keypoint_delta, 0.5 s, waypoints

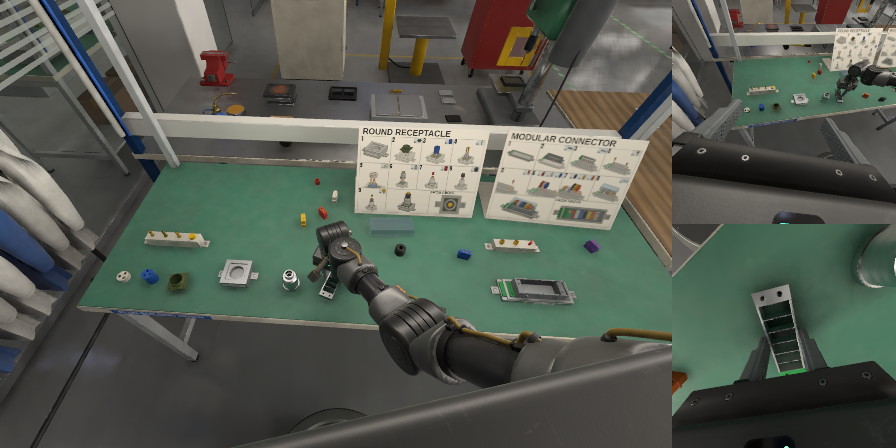R -6 810 429, 0 100 0, -92 0 40, 40. L -547 355 81, 26 49 83, 92 13 -36, 110. Base. Head -11 52. Camera 829, 0 79 62, 100 0 0

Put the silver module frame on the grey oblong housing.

R500476500464500516537500484 L500500500 B500500500
